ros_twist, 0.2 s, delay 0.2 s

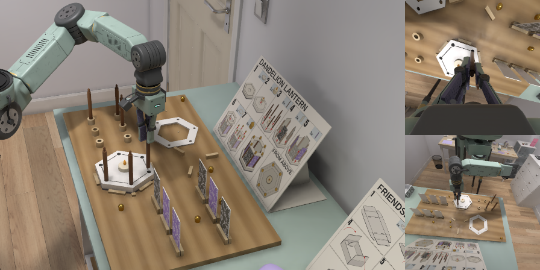R 555 -248 173, 0 0 -100, 0 -100 0, 9. Base. Camera -122 -1272 1054, 53 62 -58, 78 -62 5

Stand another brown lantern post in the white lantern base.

twist: {linear: {x: 0.004, y: 0.002, z: -0.001}, angular: {x: 0.00, y: 0.00, z: 0.00}}
gripper: {position: 0.006}
cmd_vel: {linear: {x: 0.000, y: 0.000}, angular: {z: 0.00}}
